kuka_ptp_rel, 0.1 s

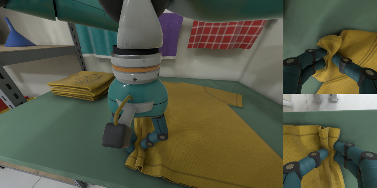R joints 85 24 -78 108 78 -87 9, 318 42 877, 1 0 -100, -2 100 0, 9, tips 0 -12 144, 12 14 146, -12 14 147. L joints 86 31 -75 55 -93 82 -17, 584 115 876, 0 0 -100, 53 -85 0, 9, tips 0 12 144, 12 -13 146, -12 -14 146. Torso joints 484. Base. Head 10 30. Camera 197 16 1066, 85 15 -50, 17 -98 0

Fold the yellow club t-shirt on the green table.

R: PTP_REL {A1 0.07, A2 -0.28, A3 0.02, A4 -0.26, A5 0.01, A6 -0.02, A7 0.03}
R: GRIP(39.1)
R: SET_thumb({thumb_x 0.0, thumb_y -5.1, thumb_z -0.4})
R: SET_index({index_x 0.0, index_y 4.8, index_z -0.4})
R: SET_middle({middle_x 0.0, middle_y 4.7, middle_z -0.4})
L: PTP_REL {A1 -0.09, A2 0.42, A3 0.00, A4 0.66, A5 -0.02, A6 0.01, A7 0.24}
L: GRIP(39.2)
L: SET_thumb({thumb_x 0.0, thumb_y 4.3, thumb_z -0.3})
L: SET_index({index_x 0.0, index_y -4.2, index_z -0.4})
L: SET_middle({middle_x 0.0, middle_y -4.1, middle_z -0.2})
